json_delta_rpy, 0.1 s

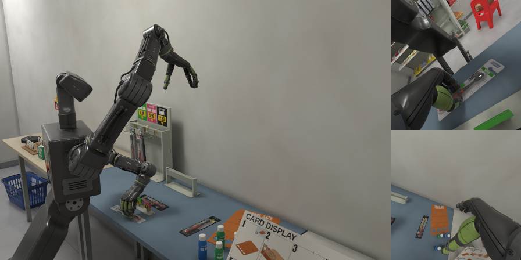R 440 -119 651, 0 0 -100, 100 0 0, 96, tips 15 -12 123, 21 106 124, 4 106 125, -13 107 122, -28 104 102. L 284 143 20, 1 0 -100, 98 22 1, 15, tips 16 -32 124, 21 -63 125, 4 -62 125, -12 -59 122, -27 -60 110. Base. Camera -167 -1473 863, 43 86 -26, 89 -45 -1

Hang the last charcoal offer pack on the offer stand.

{"left": {"position": {"x": -1.4, "y": 0.1, "z": 4.6}, "rotation": {"roll": -0.7, "pitch": 1.0, "yaw": 1.0}, "grip": 0.00, "thumb": {"thumb_x": -0.5, "thumb_y": 2.0, "thumb_z": 0.5}}}
